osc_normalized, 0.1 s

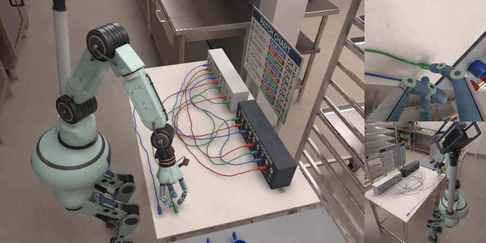R 263 -407 34, 4 -42 -91, 9 -90 42, 28, tips 0 28 102, 16 9 147, -17 10 147. Base. Camera 131 -1050 1037, 18 71 -68, 97 -24 0

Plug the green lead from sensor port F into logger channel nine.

[-0.002, -0.006, -0.013, 0.000, 0.000, 0.000, 0.60, 0.000, 0.000, 0.000, 0.000, 0.000, 0.000, 0.000, 0.000, 0.000, 0.000, 0.000, 0.000]
